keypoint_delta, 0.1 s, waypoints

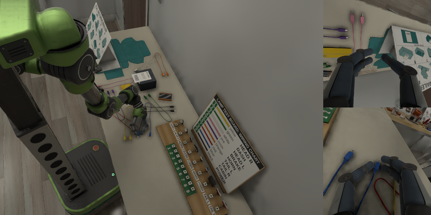R -45 1233 712, 0 46 -89, -88 -42 -21, 15, tips 0 -16 145, 12 17 147, -12 16 147. L -321 1085 1079, 16 88 45, -52 -32 79, 18, tips 0 18 145, 12 -17 146, -12 -17 146. Base. Camera 1252, 6 81 59, 100 -7 0

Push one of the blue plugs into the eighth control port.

R500504499490497498509505502t500508500m500483493 L501500500500500499500500499 B500500500
